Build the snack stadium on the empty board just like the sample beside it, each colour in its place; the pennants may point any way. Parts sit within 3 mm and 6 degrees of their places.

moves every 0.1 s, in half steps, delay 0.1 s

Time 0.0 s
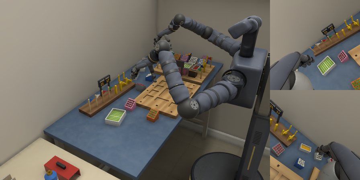C533 R545672653500600500413500549096t515488623i521606624m504606625r487607622l472604602e626660682 L510669538500600500587500451096t515512623i521394624m504394625r487393622l472396602e555669466

hold
R500496500 L500496500
R500486500e500486500 L500486500e500486500
R500472500e500472500 L500474500e501472499
R501462499e500462500 L503462500e500462500
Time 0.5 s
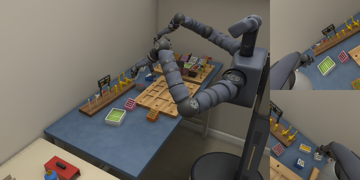C533 R545667653500600500413500549096t515488623i521606624m504606625r487607622l472604602e626657682 L510665538500600500587500451096t515512623i521394624m504394625r487393622l472396602e555665466

R503454500e499456499 L503452500e497458503
R500446500e499452499 L500446500e497454505
R500450500e499452499 L500450500e497454503
R500456500e500456500 L500456500e500456500
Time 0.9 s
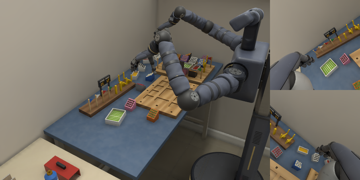C533 R545656653500600500413500549096t515488623i521606624m504606625r487607622l472604602e625646682 L510654538500600500587500451096t515512623i521394624m504394625r487393622l472396602e554656467

R500456500e500456500 L500456500e500456500
R500458500e500458500 L500456500e501456499
R501460499e500460500 L501458501e500458500
R503462500e501462501 L500462500e500462500
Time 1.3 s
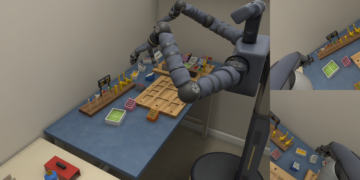C533 R545647653500600500413500549096t515488623i521606624m504606625r487607622l472604602e625637682 L510644538500600500587500451096t515512623i521394624m504394625r487393622l472396602e554646467

R501462501e501462501 L500464500e501462499
R500462500e500460500 L500462500e501462499
R500462500e500462500 L500462500e500462500
R500462500e500462500 L500462500e500462500
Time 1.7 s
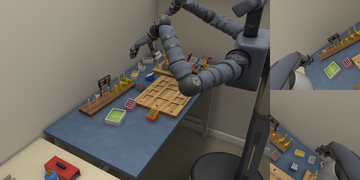C533 R545639653500600500413500549096t515488623i521606624m504606625r487607622l472604602e625629682 L510637538500600500587500451096t515512623i521394624m504394625r487393622l472396602e554638467

R500464500e500464500 L500464500e501462499
R500472500e501468501 L503472500e503466495
R500484500e501480504 L503484500e506478495
L500496500
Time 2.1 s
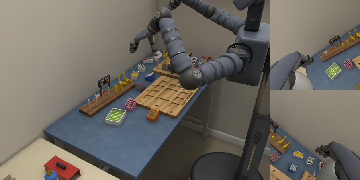C533 R545634653500600500413500549096t515488623i521606624m504606625r487607622l472604602e626622682 L510631538500600500587500451096t515512623i521394624m504394625r487393622l472396602e555631466

hold
hold
hold
hold
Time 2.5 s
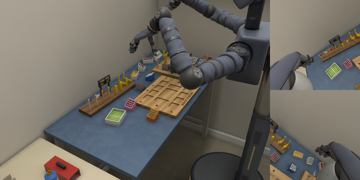C533 R545634653500600500413500549096t515488623i521606624m504606625r487607622l472604602e626622682 L510631538500600500587500451096t515512623i521394624m504394625r487393622l472396602e555631466

hold
R500500497497500500500
R499504493494498500500
R499508487493496498500
R500510484490496498500e505500503
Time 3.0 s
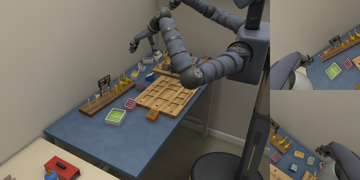C533 R545635651501600497412502548096t515488623i521606624m504606625r487607622l472604602e625623682 L510631538500600500587500451096t515512623i521394624m504394625r487393622l472396602e555631466

R500512479486496499500e505498503
R500514473480496499500e507500505
R500518467476494497500e503502503
R501518465473494497500e504506504
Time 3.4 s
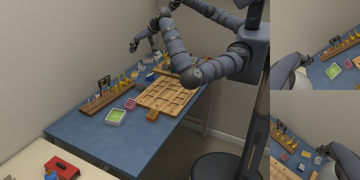C533 R544637646502599485411508544096t515488623i521606624m504606625r487607622l472604602e626623683 L510631538500600500587500451096t515512623i521394624m504394625r487393622l472396602e555631466

R501516459470494497500e504508504
R504514453466494495500e504508504
R506512449462496494500e508506506
R506510447456498493500e509508508
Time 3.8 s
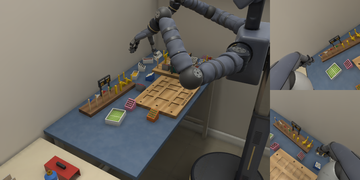C533 R545641636506592463409521537096t515488623i521606624m504606625r487607622l472604602e628624684 L510631538500600500587500451096t515512623i521394624m504394625r487393622l472396602e555631466

R507504445454500493500e509508508
R507498445451502490500e509508508
R507490445447504488500e509508508
R507482448443506487500e509510508
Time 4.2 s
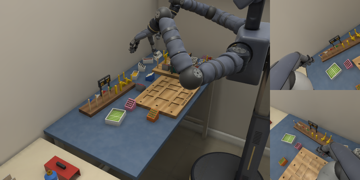C533 R547640620512569428412541525096t515488623i521606624m504606625r487607622l472604602e629626686 L510631538500600500587500451096t515512623i521394624m504394625r487393622l472396602e555631466

R506474452439508482500e509514508
R501464459435512481500e509512508
R495458467433516479500e514508509
R491452478432520475500e514510509
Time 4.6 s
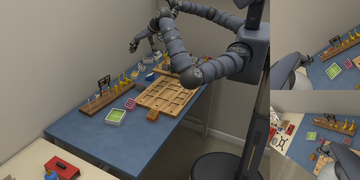C533 R547631610511526404421561507096t515488623i521606624m504606625r487607622l472604602e632628687 L510631538500600500587500451096t515512623i521394624m504394625r487393622l472396602e555631466

R482448492429524472500e514512509
R473448505425526467500e512510508
R462446520423530461500e512514508
R450444534416536451500e511508506
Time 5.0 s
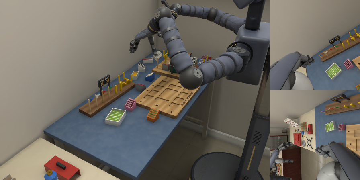C533 R540617611490470405438576482096t515488623i521606624m504606625r487607622l472604602e634631689 L510631538500600500587500451096t515512623i521394624m504394625r487393622l472396602e555631466

R441446539410538438500e505502503
R438456536410534432500e495496497
R446464527416528433500e489492494
R453478520422522436500
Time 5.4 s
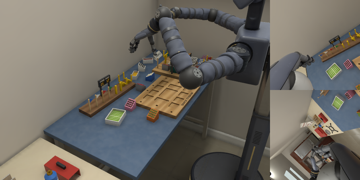C533 R527607619450436441463577448096t515488623i521606624m504606625r487607622l472604602e634630689 L510631538500600500587500451096t515512623i521394624m504394625r487393622l472396602e555631466

R459484517421520439500
R462496518421518439500
R468504515421516442500
R472512511420516443500
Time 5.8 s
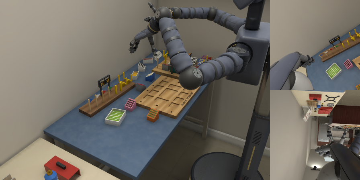C533 R517604625416447488483546413096t515488623i521606624m504606625r487607622l472604602e632627687 L510631538500600500587500451096t515512623i521394624m504394625r487393622l472396602e555631466

R477518510418516444500e486492491
R483524507418516447500e489484491
R488528505419518449500
R493532504418518450500e489488491
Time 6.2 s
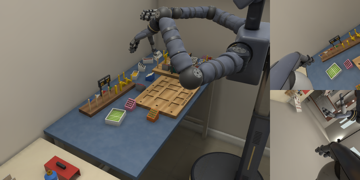C533 R511611629403490520480494402096t515488623i521606624m504606625r487607622l472604602e629624685 L510631538500600500587500451096t515512623i521394624m504394625r487393622l472396602e555631466

R497538500419520454500e489490491
R502538496422522457500e488488489
R506538495423524459500e492486491
R509540495427526460500e492486491
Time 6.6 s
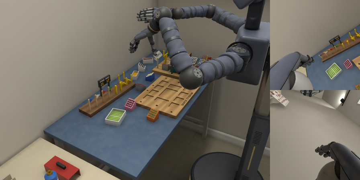C533 R511621629412538527456450425096t515488623i521606624m504606625r487607622l472604602e627622683 L510631538500600500587500451096t515512623i521394624m504394625r487393622l472396602e555631466

R513538494430528463500e492488491
R516534497431534465500e492488491
R518532505433540466500e492488491
R520526517438544469500e493490493
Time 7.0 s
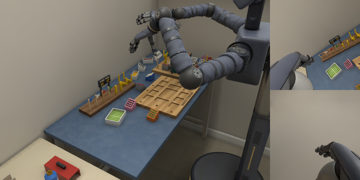C533 R515630628433572515427438471096t515488623i521606624m504606625r487607622l472604602e625619681 L510631538500600500587500451096t515512623i521394624m504394625r487393622l472396602e555631466

R522516531452546473500e496494496
R526504541466544474500e493502495
R528498547477538475500e496506498
R531496550486532475500e497506500
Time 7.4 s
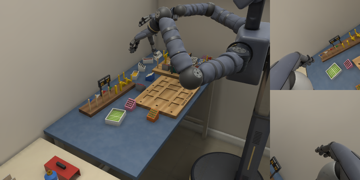C533 R521634634453588507414452518096t515488623i521606624m504606625r487607622l472604602e624619680 L510631538500600500587500451096t515512623i521394624m504394625r487393622l472396602e555631466

R533496549492526475500e499508501
R536496543492522475500e499510501
R537498539493518474500e503506503
R538498533494514476500e503506503
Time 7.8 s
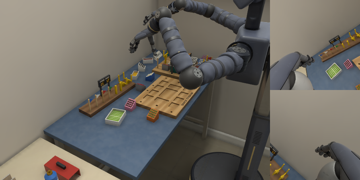C533 R530634645474596506412473539096t515488623i521606624m504606625r487607622l472604602e624621681 L510631538500600500587500451096t515512623i521394624m504394625r487393622l472396602e555631466

R537498529494512478500e499510501
R537500523494510478500e499510501
R533500519496506480500e501504501
R529500514495504483500e501502501
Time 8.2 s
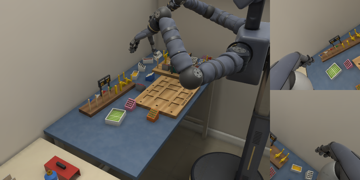C533 R538634650488599504412488546096t515488623i521606624m504606625r487607622l472604602e624623682 L510631538500600500587500451096t515512623i521394624m504394625r487393622l472396602e555631466

R526498511497504487500e501502501
R522498510496504490500e501504501
R517498507498502491500e500502500
R510500505499500493500e500500500
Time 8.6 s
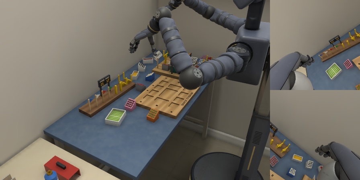C533 R543633653497600501413497549096t515488623i521606624m504606625r487607622l472604602e625624682 L510631538500600500587500451096t515512623i521394624m504394625r487393622l472396602e555631466

R505500503499500496500e500498500
Re501504501
hold
hold
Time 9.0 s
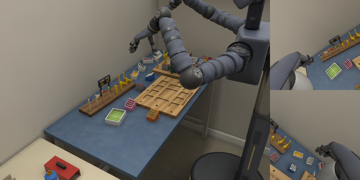C533 R545634653500600500413500549096t515488623i521606624m504606625r487607622l472604602e625624682 L510631538500600500587500451096t515512623i521394624m504394625r487393622l472396602e555631466

R488518511t500504501i500496501m500496500r500496500l500497502
R475540523t500512501i500488501m500488500r500488500l500491505
R467570532t500511501i500488501m500488500r500488500
R464592535t500513500i500488500m500488500r500488500l501491504
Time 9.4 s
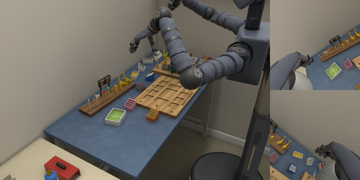C533 R541639656500600500413500549088t515495624i521597626m504599625r488599622l472599605e624629682 L510631538500600500587500451096t515512623i521394624m504394625r487393622l472396602e555631466

R464604535t500505501i500499500m500499500r500494500
R467606532t500519500i500491500m500495500r500495500l501495502e509550508
R470608529t500504500i500499500m500499500
R471608528t501517499i500491500m500494500
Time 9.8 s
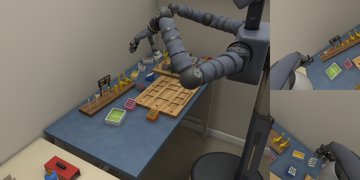C533 R533665664500600500413500549062t515512625i521587626m504591625r488590622l473591609e625640684 L510631538500600500587500451096t515512623i521394624m504394625r487393622l472396602e555631466

R473610527500498500500t500493500i500501500m500498500
R474612525t500493500m500498500
R476612521
R479610519500500503500e502544490
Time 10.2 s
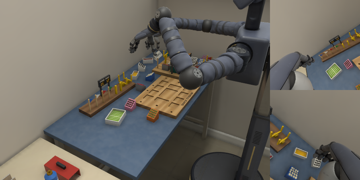C533 R527687669501600500412501548065t515508625i521587626m504589625r488589622l473590609e625652682 L510631538500600500587500451096t515512623i521394624m504394625r487393622l472396602e555631466

R482612516
R485610516
R488602511
R493590507
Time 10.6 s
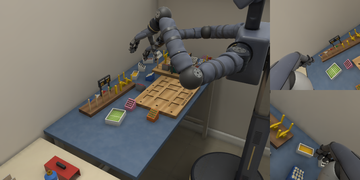C533 R523714673500600500412500548068t515505625i521588626m504589625r488589622l473590609e624662678 L510631538500600500587500451096t515512623i521394624m504394625r487393622l472396602e555631466

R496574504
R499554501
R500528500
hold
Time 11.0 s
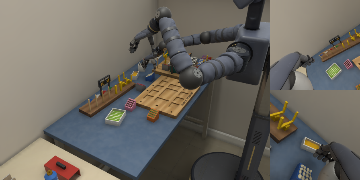C533 R522726674500600500412500548068t515505625i521588626m504589625r488589622l473590609e624668675 L510631538500600500587500451096t515512623i521394624m504394625r487393622l472396602e555631466

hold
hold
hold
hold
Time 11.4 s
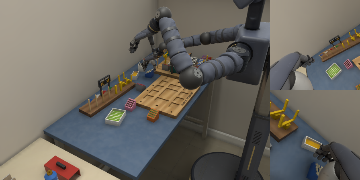C533 R522726674500600500412500548068t515505625i521588626m504589625r488589622l473590609e624668675 L510631538500600500587500451096t515512623i521394624m504394625r487393622l472396602e555631466

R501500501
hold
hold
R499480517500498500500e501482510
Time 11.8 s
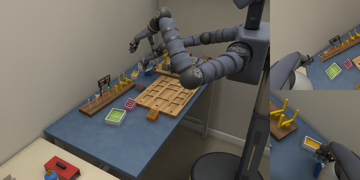C533 R523726674500600500412500548068t515505625i521588626m504589625r488589622l473590609e624668675 L510631538500600500587500451096t515512623i521394624m504394625r487393622l472396602e555631466

R498464537
R497474556500496500500
R496500562500494500500
R499520549
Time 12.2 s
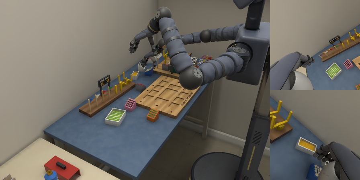C533 R522722685500600500411500545068t515505625i521588626m504588625r488589622l473590609e624664677 L510631538500600500587500451096t515512623i521394624m504394625r487393622l472396602e555631466

R500530530500498500500
R499522511
R500506503
hold
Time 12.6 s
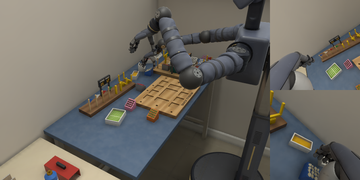C533 R522726688500600500410500544068t515505625i521588626m504588625r488589622l473590609e623665676 L510631538500600500587500451096t515512623i521394624m504394625r487393622l472396602e555631466

hold
R502486517505498509500t500502500i500498500m500498500r500498500l500499500
R501478531509498516500t500505500
R501494531507498517500t500501500
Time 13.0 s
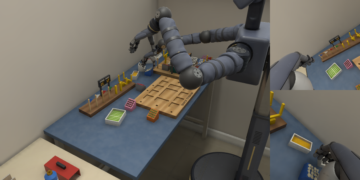C533 R522724692494600503410493543065t515507625i521587626m504587625r488588622l473589609e626665678 L510631538500600500587500451096t515512623i521394624m504394625r487393622l472396602e555631466

R503516524505496514500t500507500i500497500m500498500
R503518513t500499500i500500499m500499500
R501506504501500501500i500501500
R499500499
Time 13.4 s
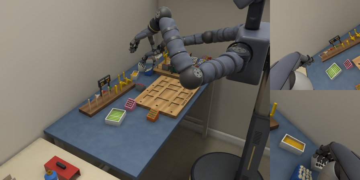C533 R522726696488599505410486541061t515510625i521585625m504586625r488587622l473589609e629667679 L510631538500600500587500451096t515512623i521394624m504394625r487393622l472396602e555631466

hold
R500502500
R499516499
R499534499501502501500
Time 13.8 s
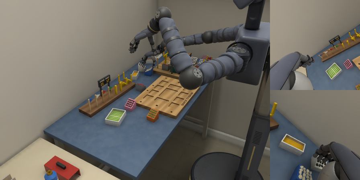C533 R521727695488599506410486541064t515508625i521587626m504586625r488587622l473589609e628668678 L510631538500600500587500451096t515512623i521394624m504394625r487393622l472396602e555631466

R499546499
R499550499
R500548500
R501542501t500502500i500497500m500496500r500496500l500495500
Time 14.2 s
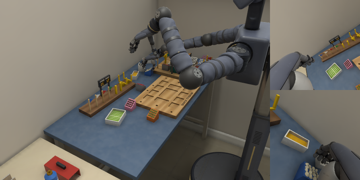C533 R521738695487599506410486542064t515508625i521587626m504586625r488587622l473589609e627673674 L510631538500600500587500451096t515512623i521394624m504394625r487393622l472396602e555631466

R500532500t500510500i500489500m500489500r500488500l500488500
R501522499i500489500m500489500
R501510499t500509500i500495500m500495500r500495500l499495500
Rt500500499m500500499l500497500
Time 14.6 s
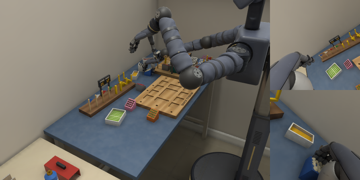C533 R521742695487599507411485542051t515512625i521579626m504578626r487578622l473578609e626675672 L510631538500600500587500451096t515512623i521394624m504394625r487393622l472396602e555631466

Rt500506499i500497499m500498499r500499500
Rt500512498i500493499m500496499
Rt500514498i500493499l500499500
Rt501515498i500492499m500494499r500498499l500499500
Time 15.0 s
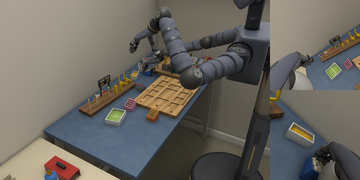C533 R521743695487599507410486542050t515513624i521578625m504579625r487579622l473576609e626675672 L510631538500600500587500451096t515512623i521394624m504394625r487393622l472396602e555631466

R501498499i500491499l500498500e500492506
R504474486
R507448469
R518442439499502501500
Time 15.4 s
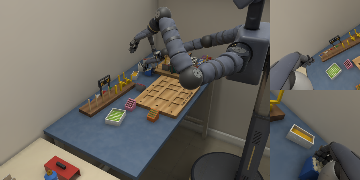C533 R523736690487599507411485542050t516513624i521578625m504578625r487578621l473574609e628673676 L510631538500600500587500451096t515512623i521394624m504394625r487393622l472396602e555631466

R528450408
R533462390500502500500
R534470384501504499500
R535480383e502512493
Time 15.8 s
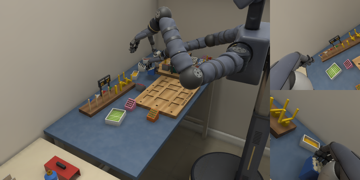C533 R530728666487599507412485545050t516513624i521578625m504578625r487578621l473574609e634675679 L510631538500600500587500451096t515512623i521394624m504394625r487393622l472396602e555631466

R534482382499502499500t499515498e492512488
R534486382499502499500e486516481
R535490380499502499500
R535490380499504499500
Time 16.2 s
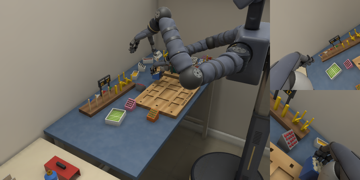C533 R537725644487599507412485546050t515513624i521578625m504578625r487578621l473574609e632678675 L510631538500600500587500451096t515512623i521394624m504394625r487393622l472396602e555631466

R534494382
R534498382e466524450
R534498382501502499500e462522443
R534500382500504500500e463526434
